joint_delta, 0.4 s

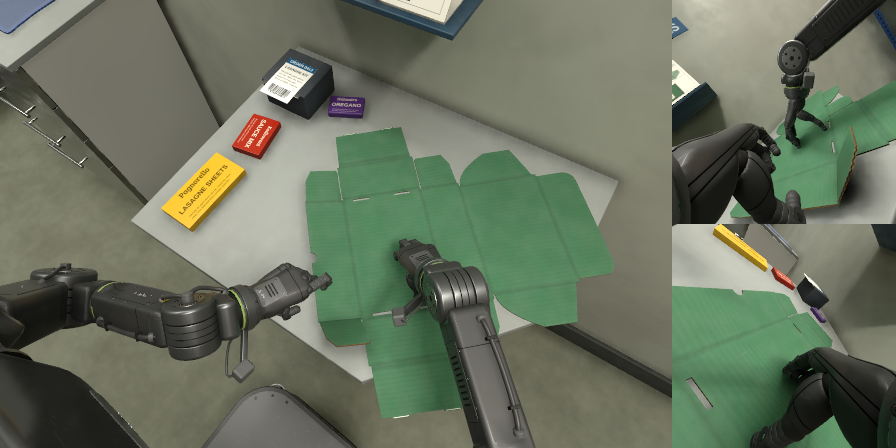R joints 42 31 -58 92 56 -56 -11, 523 -56 14, 1 0 -100, 55 84 1, 76, tips 15 -5 104, 17 84 106, 2 84 104, -10 83 102, -23 83 88. L joints 10 33 -56 141 -15 -74 48, 375 37 91, 35 -13 -93, -87 32 -37, 30, tips 13 -10 91, 13 -68 91, 5 -37 63, -8 -34 56, -18 -33 50. Torso joints 745. Base. Camera 267 -164 751, 32 34 -89, 61 -79 -8

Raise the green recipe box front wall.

R511514488468631489307499t494498500i500500500m502497502r500500500l500500500 L502498500499502498499499t500500500i500500499m500500500r500500500l500500500 B500500500
